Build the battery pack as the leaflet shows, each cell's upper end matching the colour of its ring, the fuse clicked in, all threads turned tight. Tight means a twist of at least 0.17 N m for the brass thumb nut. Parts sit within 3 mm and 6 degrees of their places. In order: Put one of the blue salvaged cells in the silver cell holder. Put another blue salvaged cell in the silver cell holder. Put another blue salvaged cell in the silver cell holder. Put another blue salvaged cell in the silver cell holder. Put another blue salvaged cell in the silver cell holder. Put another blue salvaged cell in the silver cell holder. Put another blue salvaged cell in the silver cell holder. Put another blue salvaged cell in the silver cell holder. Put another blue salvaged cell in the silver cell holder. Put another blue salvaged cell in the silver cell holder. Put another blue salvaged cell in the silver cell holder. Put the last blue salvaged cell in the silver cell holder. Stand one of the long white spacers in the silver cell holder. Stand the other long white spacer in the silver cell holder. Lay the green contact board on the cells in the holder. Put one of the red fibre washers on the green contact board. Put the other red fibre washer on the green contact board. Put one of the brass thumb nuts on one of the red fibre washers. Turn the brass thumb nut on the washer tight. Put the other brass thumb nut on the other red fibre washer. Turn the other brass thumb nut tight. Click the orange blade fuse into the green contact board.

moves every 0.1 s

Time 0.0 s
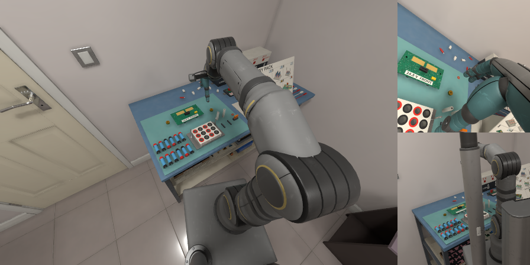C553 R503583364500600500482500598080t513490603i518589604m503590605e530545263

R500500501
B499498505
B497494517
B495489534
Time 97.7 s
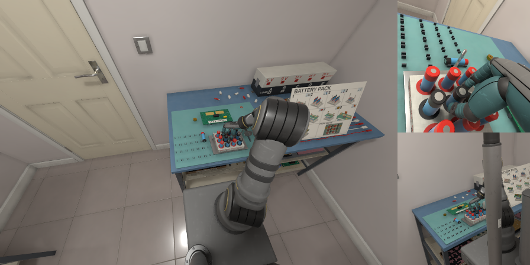C553 R533646351485597478418500557010t513522604i513551606m506537556e538551294

R500481500t500497500i500503500
R495469501t500496500i499504500
R487461503t500498500i499506499m500499503
R471463507t500501500i500504499
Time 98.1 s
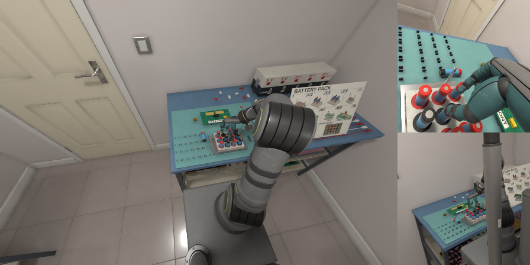C553 R531636352485597479418500557015t513519604i513555606m506537557e536549289

R453473511t500503500m500499503
R446485511503498499500m500499503
R452495509508494497500m500500502
R465503505514489495500m499500502
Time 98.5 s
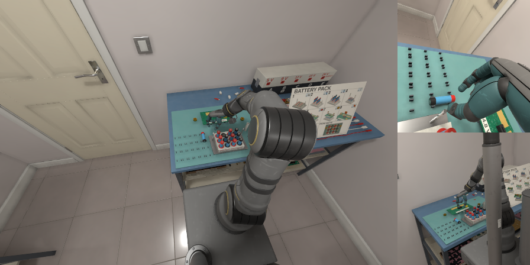C553 R512629356489598484415499553012t513521604i513557605m506536561e532547284

R475509503519484494500i500499500
R482513501522481492500m500501501
R487516500523481492500m500501501
R490518499523481492500
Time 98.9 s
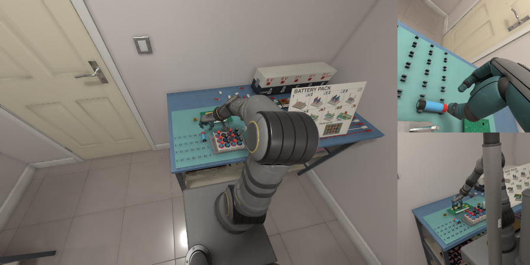C553 R505634357500599511405496531012t513521604i513557605m505536562e530546281

R495520499523481492500
R497520498524481491500
R499521498524481491500
R500522497524481491500
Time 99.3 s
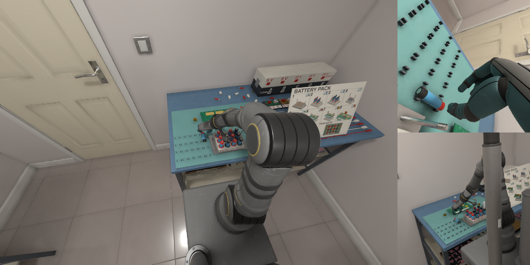C553 R504642357504591541400502506012t513521604i513557605m505537562e530546280

R501523497523480491500
R501524498522481491500
R501524499520483492500
R501520499515488495500
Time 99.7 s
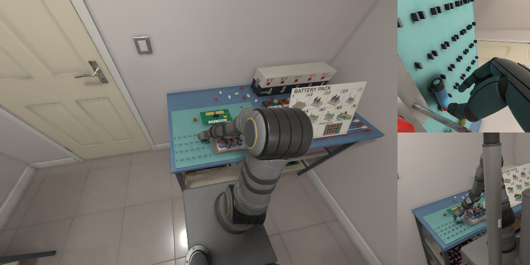C553 R504650357501576564402513485012t513521604i513557605m505537562e530547284

R501511500508493497500
hold
hold
hold
R500505501
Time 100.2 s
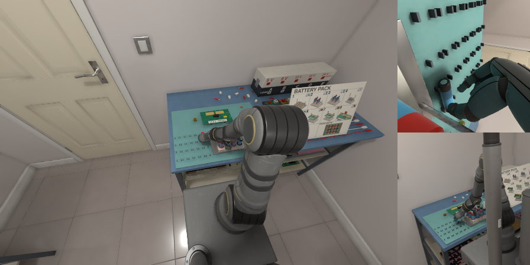C553 R504652357499574568403516482012t513521604i513557605m505537562e530548286

R500511501
R500514500
R500513500t500502500i500498500
R500508500t500504500i500496500
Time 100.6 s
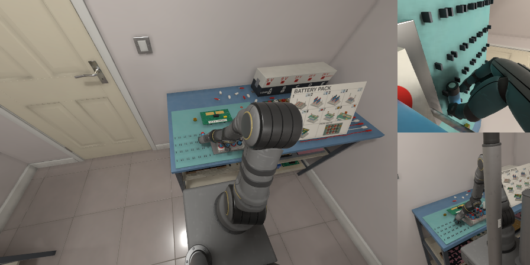C553 R504656357499574568403516482012t513522604i513556605m505537562e531549291

Rt500504500i500496500
Rt500504500i500495500
Rt500504500i500495500
Rt500500499i500499500
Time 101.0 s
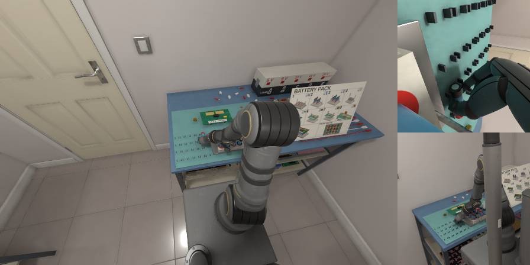C553 R504657357499574568403516482007t513525605i513553606m505537562e531550291

Rt501504499i501495498
Rt500507498i501492497m500500497
R500497500t500505499i500496498
R500490500
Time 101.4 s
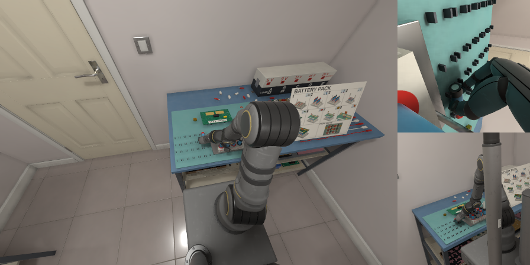C553 R504657357500574568403516482006t513525604i513552605m505537560e531550291

R499481501495503503500m500500497
R496473502487508507500
R495468503480513510500
R495466503476515510500t500505499i501495499m500500499
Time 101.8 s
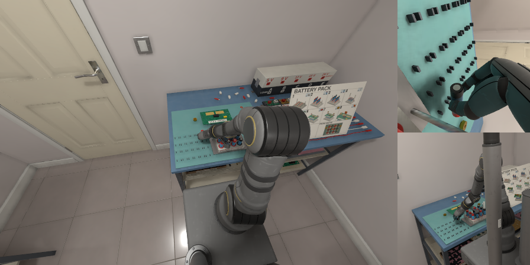C553 R503648357499582557401507489006t513525604i513552605m505537557e530547285

R500466503474516511500t500506499i501494499m500500498
R507469504474516511500t500507498i501493498
R515473504474516512500t501508498i501492498m500500498
R520478505474516511500t501509497i501491497m500500498
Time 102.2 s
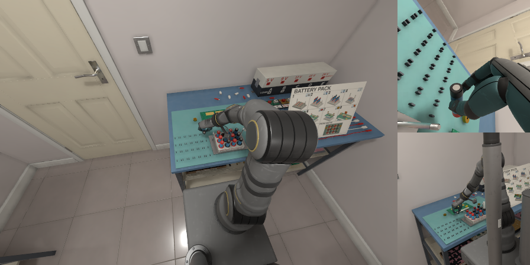C553 R504637357495596528401492509006t513526604i513552605m505537555e531546282

R524482505474516511500t501510497i502490497
R527486505474516511500m500501498
R528488505474516512500
R529490505474516512500i501490497
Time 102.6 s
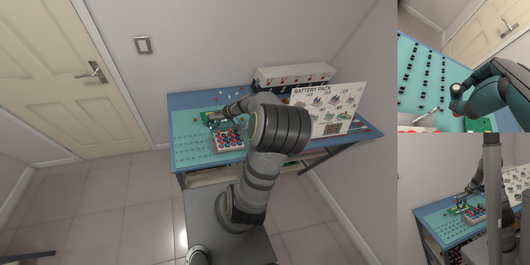C553 R512632358485599501406486530006t513526604i514552605m505538553e533548288

R530491505475516512500t501508498i501492498
R530491505475516511500t500505499i500495499
R531491505475516511500t500504499i500496499m500499501
R532492505475516511500m500499502
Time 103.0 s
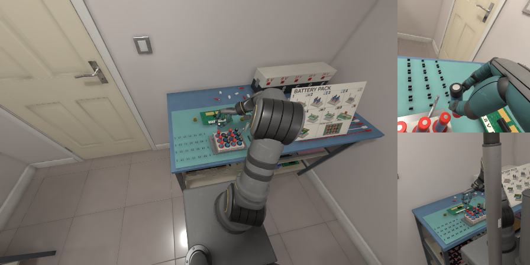C553 R524627359466589471419487557007t513526604i513552605m505538553e537553296

R528501504475516511500
R522514503475516511500m500500502
R514525502479513510500e517520523
R507530502487508506500e514518519
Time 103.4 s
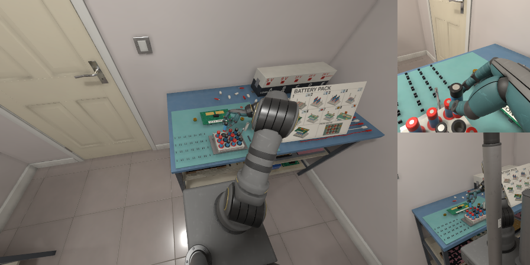C553 R532630359446571454433498574006t513526604i513552605m505537555e543559305

R502525501494503503500
R500515500
R500505500
hold
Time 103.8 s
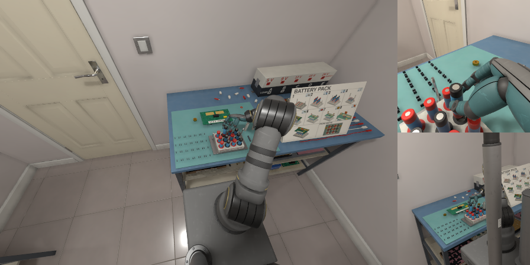C553 R533637359443567452435500576006t513526604i513552605m505537555e545563309

hold
R500501501502501498500
R499503501504501497500
R499506501
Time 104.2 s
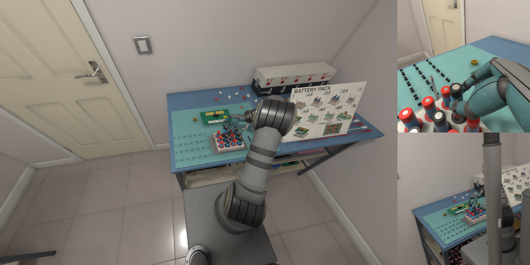C553 R533638360444569454436499577006t513526604i513552605m505537555e545562308

R500509500502500499500
R500510500503500497500
R499508500505500493500
R499505499509500489500
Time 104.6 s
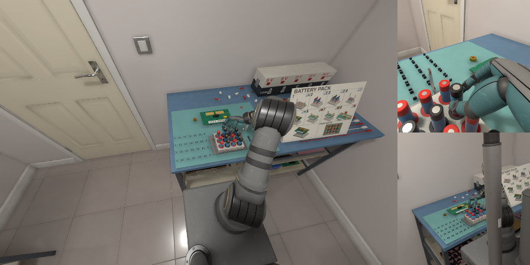C553 R533642360449575458436499577006t513526604i513552605m505537555e544562308

R498504498511500487500
R499503498512500486500
R498503499512500485500
R498503499512500485500
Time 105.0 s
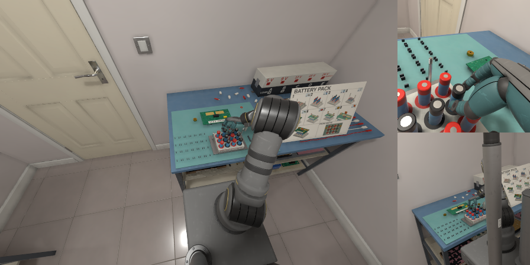C553 R532644359464588471436499576006t513526604i513552605m505537555e540556302

R498503499511500485500
R499505499510500486500
R499505499509500488500
R499504499506500493500
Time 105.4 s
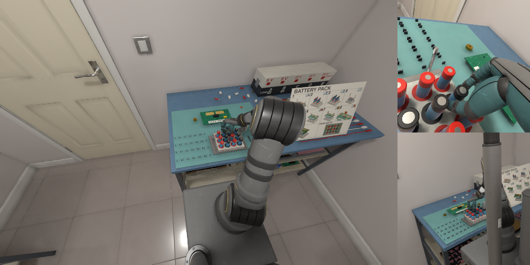C553 R532645359478596481436500576006t513526604i513552605m505537555e537552295

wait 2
Ri501495499
Rt501506498i501494498
Rt500503499i500497499
Rt500499500i499500500
